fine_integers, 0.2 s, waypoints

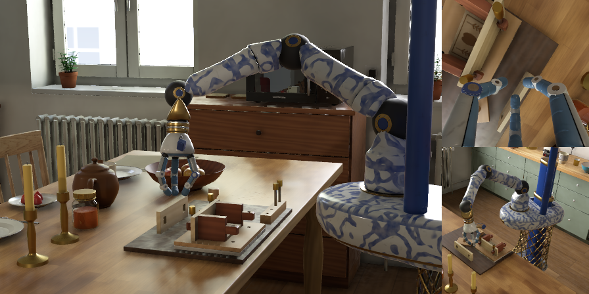R 551 246 126, -12 21 -97, 95 31 -5, 31, tips 0 -24 147, 20 12 146, -20 11 146. Base. Camera -652 1617 586, 60 -78 -19, -79 -61 -1
55081,24601,12566,-17256,-23566,-1447,3100,0,-2383,14675,2008,1176,14626,-2037,1150,14614,0,0,0

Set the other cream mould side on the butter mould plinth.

59271,22042,11296,-16789,-22935,-1924,3072,0,-2331,14632,1949,1128,14619,-2017,1136,14616,16,0,-2
